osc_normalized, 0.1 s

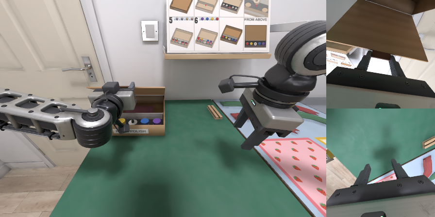R 349 -200 147, 17 -2 -99, 98 -14 17, 59. L 489 161 223, 100 7 2, -7 100 -1, 50. Base. Head 3 33. Camera 129 4 366, 84 4 -55, 5 -100 0

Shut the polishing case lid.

[0.000, 0.000, 0.000, 0.000, 0.000, 0.000, -0.08, -0.037, -0.002, -0.071, 0.000, 0.000, 0.000, 0.20, 0.000, 0.000, 0.000, 0.000, 0.000]
